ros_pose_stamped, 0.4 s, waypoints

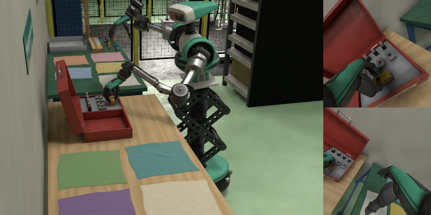R 481 -50 375, 0 0 -100, 100 0 0, 96, tips 15 -12 123, 21 106 124, 4 106 125, -13 107 122, -28 104 102. L 563 213 78, 0 -1 -100, -100 -6 0, 20, tips 15 -29 124, 24 -64 125, 6 -64 125, -10 -42 56, -22 -42 51. Base. Camera 697 2283 951, -19 -89 -41, -98 19 2
right_pose: {position: {x: 0.4806, y: -0.0497, z: 0.3750}, orientation: {x: -0.707, y: -0.707, z: 0.001, w: 0.000}}
right_gripper: {position: 0.0960}
right_thumb: {thumb_x: 0.0149, thumb_y: -0.0120, thumb_z: 0.1231}
right_index: {index_x: 0.0211, index_y: 0.1056, index_z: 0.1242}
right_middle: {middle_x: 0.0039, middle_y: 0.1063, middle_z: 0.1253}
right_ring: {ring_x: -0.0126, ring_y: 0.1067, ring_z: 0.1216}
right_little: {little_x: -0.0282, little_y: 0.1043, little_z: 0.1022}
left_pose: {position: {x: 0.5631, y: 0.2135, z: 0.0784}, orientation: {x: 0.727, y: -0.687, z: 0.002, w: 0.005}}
left_gripper: {position: 0.0200}
left_thumb: {thumb_x: 0.0146, thumb_y: -0.0292, thumb_z: 0.1240}
left_index: {index_x: 0.0239, index_y: -0.0644, index_z: 0.1253}
left_middle: {middle_x: 0.0062, middle_y: -0.0642, middle_z: 0.1253}
left_ring: {ring_x: -0.0103, ring_y: -0.0419, ring_z: 0.0559}
left_little: {little_x: -0.0220, little_y: -0.0418, little_z: 0.0508}
base: {forward: 0.0000, left: 0.0000, turn_left: 0.000}

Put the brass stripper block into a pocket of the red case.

right_pose: {position: {x: 0.4800, y: -0.0500, z: 0.3752}, orientation: {x: -0.707, y: -0.707, z: 0.000, w: 0.000}}
left_pose: {position: {x: 0.5627, y: 0.2120, z: 0.0780}, orientation: {x: 0.724, y: -0.690, z: 0.003, w: 0.004}}
left_gripper: {position: 0.0057}
left_thumb: {thumb_x: 0.0182, thumb_y: -0.0579, thumb_z: 0.1126}
left_index: {index_x: 0.0218, index_y: -0.0500, index_z: 0.1202}
left_middle: {middle_x: 0.0054, middle_y: -0.0484, middle_z: 0.1184}
left_ring: {ring_x: -0.0096, ring_y: -0.0415, ring_z: 0.0565}
left_little: {little_x: -0.0213, little_y: -0.0410, little_z: 0.0514}
base: {forward: 0.0003, left: -0.0003, turn_left: 0.001}
